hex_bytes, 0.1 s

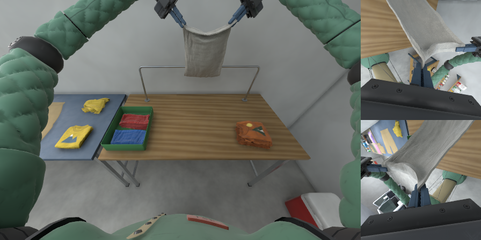R 231 91 684, -66 70 -27, 70 70 9, 3. L 9 94 681, 67 70 -26, 71 -70 -8, 3. Base. Head 0 46. Camera 730, 0 73 69, 100 0 0

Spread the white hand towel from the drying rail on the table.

7E178479B8057ED80FF7D7DB86A78B7FB7EC7EFF81800800800800800
